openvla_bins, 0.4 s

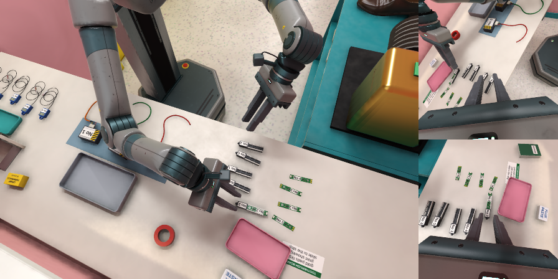R 74 183 713, 55 48 68, -33 88 -35, 30. L 121 -51 731, -37 65 66, -26 -75 60, 28. Camera 787, -9 -40 -91

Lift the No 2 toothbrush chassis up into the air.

141 138 145 127 128 128 59 128 128 128 128 128 128 56
